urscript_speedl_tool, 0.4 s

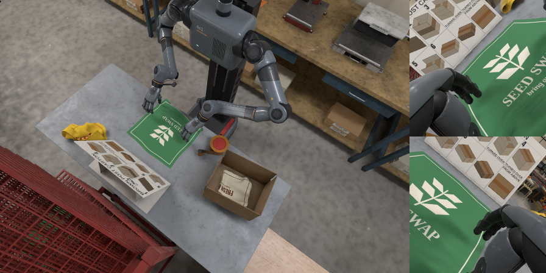R -216 1248 762, -3 100 -8, -54 -9 -84, 71, tips 17 2 124, 27 88 125, 6 90 125, -16 90 121. L -3 1251 598, -5 100 -4, 78 7 62, 70, tips 17 -3 124, 27 -90 125, 6 -90 125, -16 -90 121. Base. Camera 1299, 6 91 42, 100 -7 0

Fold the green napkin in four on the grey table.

speedl(in_tool([-0.002, 0.074, 0.014, 0.08, -0.02, 0.19]), a=5) # right
rq_move(145) # right
set_thumb([0.001, 0.032, -0.004]) # right
set_index([-0.001, -0.014, 0.000]) # right
set_middle([0.000, -0.006, -0.001]) # right
set_ring([0.000, 0.000, 0.000]) # right
speedl(in_tool([-0.022, -0.083, 0.013, -0.07, -0.02, -0.31]), a=5) # left
rq_move(69) # left
set_thumb([0.000, 0.000, 0.000]) # left
set_index([0.000, 0.000, 0.000]) # left
set_middle([0.000, 0.000, 0.000]) # left
set_ring([0.000, 0.000, 0.000]) # left
set_base([0.000, 0.000, 0.000])
